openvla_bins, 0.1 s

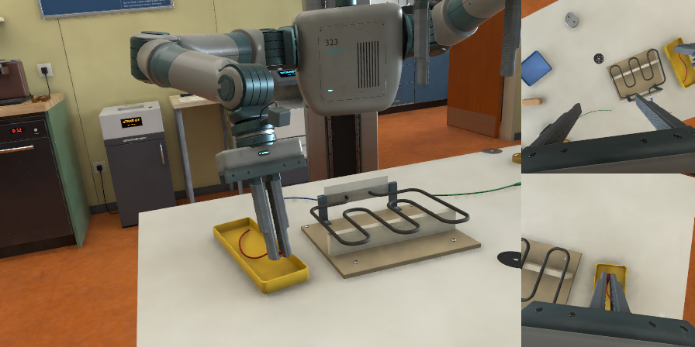R 28 119 681, 20 98 0, -93 19 -32, 9. L 338 -167 727, 10 95 30, -100 10 2, 128. Camera 367, -9 -95 -30

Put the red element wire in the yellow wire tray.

129 132 129 128 128 128 0 128 128 128 128 128 128 255
